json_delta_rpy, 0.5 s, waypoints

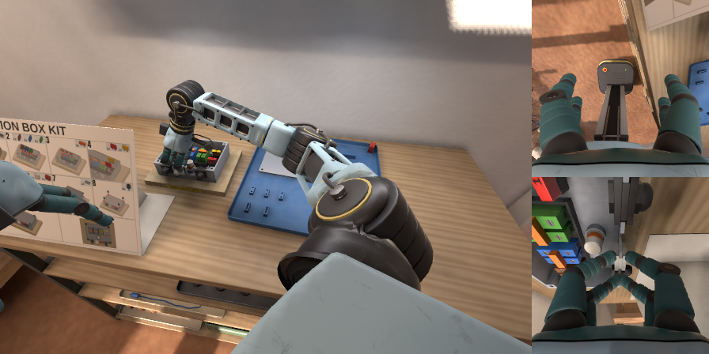R 585 -377 82, 33 17 -93, -39 92 3, 9, tips 19 -12 129, 19 13 130, -19 5 128, -19 -5 128. L 409 -53 266, 0 0 -100, 0 -100 0, 112, tips 19 66 131, 19 -66 131, -19 -66 131, -19 66 131. Base. Head -59 45. Camera 96 -72 543, 36 -60 -71, -86 -51 0

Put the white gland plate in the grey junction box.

{"right": {"position": {"x": 0.0, "y": -0.1, "z": 0.0}, "grip": 0.16, "thumb": {"thumb_x": 0.0, "thumb_y": -4.3, "thumb_z": 0.1}, "index": {"index_x": 0.0, "index_y": 4.4, "index_z": 0.1}, "middle": {"middle_x": 0.0, "middle_y": 6.3, "middle_z": 0.7}, "ring": {"ring_x": 0.0, "ring_y": -6.3, "ring_z": 0.7}}, "left": {"position": {"x": 0.0, "y": -0.1, "z": 0.0}}, "base": {"forward": 0.0, "left": 0.1, "turn_left": 0.0}}
